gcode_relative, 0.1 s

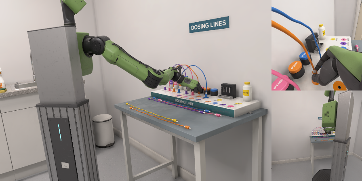R 465 -644 883, 58 -34 -74, -51 -86 -1, 2, tips 14 35 124, 16 60 125, 7 45 63, -10 43 56. Base. Camera -1069 -801 1220, 91 36 -19, 35 -93 -9

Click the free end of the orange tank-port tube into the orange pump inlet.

G91 G1 X0.0 Y-0.1 Z-1.6 A0.2 B-0.2 C0.0 S0.0
